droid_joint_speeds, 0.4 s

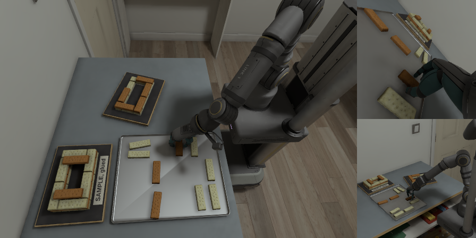R joints -37 10 7 123 -59 32 93, 412 235 19, 2 1 -100, 100 -5 2, 19, tips 13 17 105, 13 61 106, 5 37 63. Torso joints 470. Base. Camera 472 525 631, -9 -54 -83, -100 7 6

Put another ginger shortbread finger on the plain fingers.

[0.00, 0.01, 0.00, 0.00, -0.01, 0.00, 0.01, 0.78, 0.000, 0.006, 0.000, 0.000, -0.006, 0.000, 0.000, 0.000, 0.000, 0.000, 0.000, 0.000, 0.000]
